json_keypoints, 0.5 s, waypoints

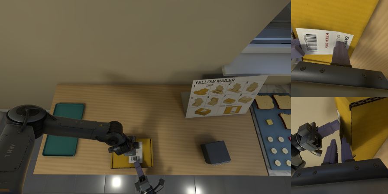R 145 47 937, 90 41 -13, -14 -1 -99, 14. L 237 61 930, 0 -19 -98, 100 4 -1, 0. Base. Head 0 69. Camera 216 0 1764, 36 0 -93, 0 -100 0
{"right": {"points": [36.7, -2.5, 953.2, 147.2, 47.4, 954.4, 142.3, 47.1, 920.6]}, "left": {"points": [236.5, 84.2, 1047.3, 246.8, 61.4, 929.5, 226.8, 60.6, 929.6]}, "base": [0.0, 0.0, 0.000], "head": [0.002, 1.200]}

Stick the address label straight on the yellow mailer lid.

{"right": {"points": [-4.6, -49.7, 984.9, 109.5, 0.2, 1000.9, 95.9, -0.4, 928.0]}, "left": {"points": [210.7, 83.1, 1067.0, 236.0, 60.8, 949.4, 188.1, 58.9, 949.2]}, "base": [0.0, 0.1, 0.000], "head": [0.004, 1.200]}
